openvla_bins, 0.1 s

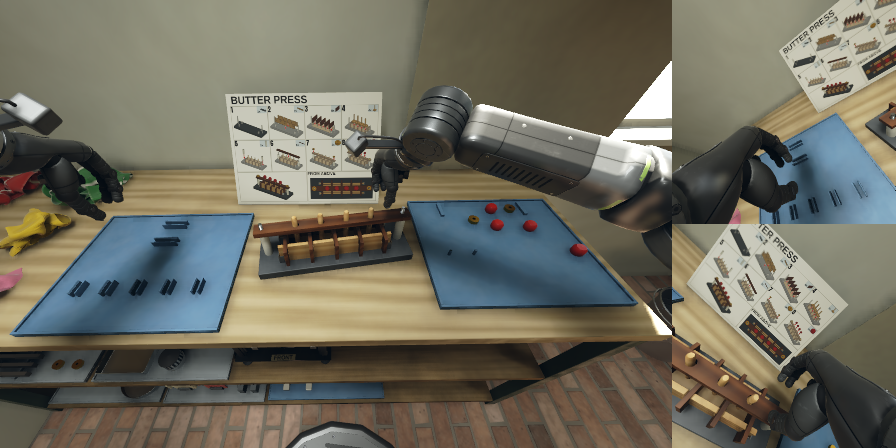R 102 -64 534, 1 69 72, -15 -71 69, 41, tips 15 19 124, 24 75 126, 6 75 125, -10 40 66, -21 39 60. L -373 -33 400, 1 70 72, 16 71 -69, 26, tips 15 -26 124, 24 -67 126, 7 -68 125, -10 -40 66, -21 -39 60. Base. Head 6 37. Camera 497, -1 -70 -72

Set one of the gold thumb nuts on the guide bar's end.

145 125 130 128 127 127 112 128 128 128 128 128 128 128 128 128 128 128 128 128 128 128 128 128 128 128 128 128 70 128 128 128 128 128 128 128 128 128 128 128 128 128 128 128 128 128 128 128 128
